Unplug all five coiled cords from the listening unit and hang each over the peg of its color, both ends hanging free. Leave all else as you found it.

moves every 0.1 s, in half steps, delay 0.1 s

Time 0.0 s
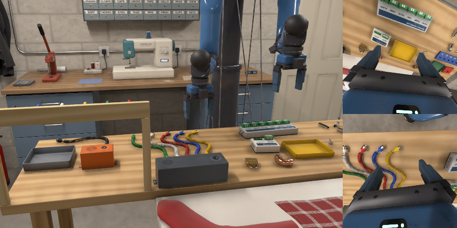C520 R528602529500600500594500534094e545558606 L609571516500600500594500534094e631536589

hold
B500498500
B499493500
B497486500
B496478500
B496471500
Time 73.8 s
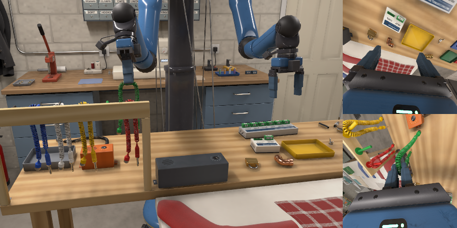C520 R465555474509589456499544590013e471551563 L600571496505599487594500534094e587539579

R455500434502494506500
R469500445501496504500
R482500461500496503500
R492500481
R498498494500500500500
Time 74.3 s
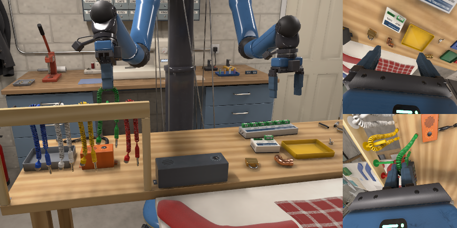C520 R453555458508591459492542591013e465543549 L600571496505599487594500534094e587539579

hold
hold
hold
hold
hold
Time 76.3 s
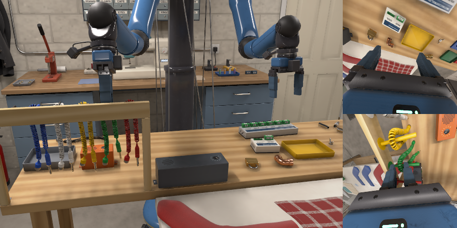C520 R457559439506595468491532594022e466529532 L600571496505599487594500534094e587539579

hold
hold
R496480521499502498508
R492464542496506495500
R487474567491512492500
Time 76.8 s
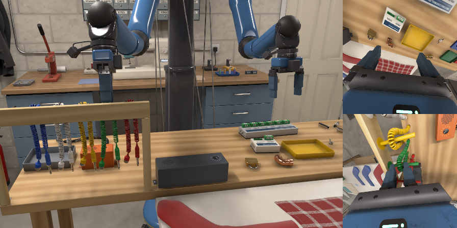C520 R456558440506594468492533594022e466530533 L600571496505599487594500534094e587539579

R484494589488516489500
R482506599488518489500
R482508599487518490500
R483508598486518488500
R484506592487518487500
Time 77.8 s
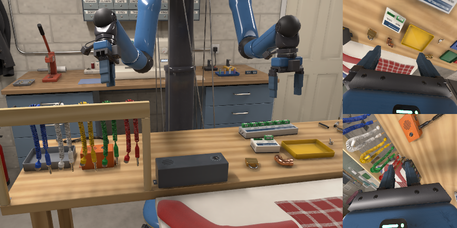C520 R449557481510585448522550584030e467554572 L600571497505599487594500534094e587539579

hold
hold
hold
R500498503
hold
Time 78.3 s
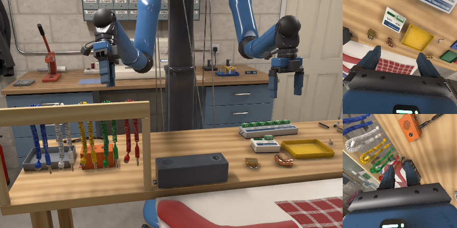C520 R449557481510585448522549584030e467554572 L600571496505599487594500534094e587539579

hold
hold
hold
hold
hold
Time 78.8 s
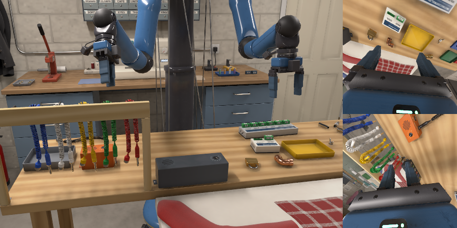C520 R449557481510585448522549584030e467554572 L600571496505599487594500534094e587539579

hold
hold
hold
hold
hold
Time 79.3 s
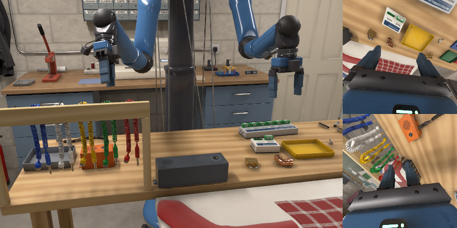C520 R449557481510585448522549584030e467554572 L600571496505599487594500534094e587539579

hold
hold
hold
hold
hold
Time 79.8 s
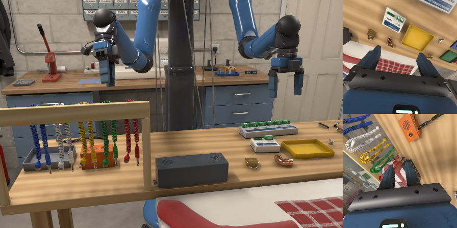C520 R449557481510585448522549584030e467554572 L600571496505599487594500534094e587539579

hold
hold
hold
hold
hold
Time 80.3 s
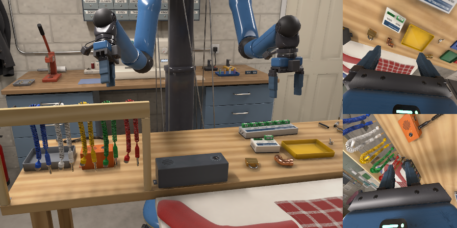C520 R449557481510585448522549584030e467554572 L600571496505599487594500534094e587539579

done
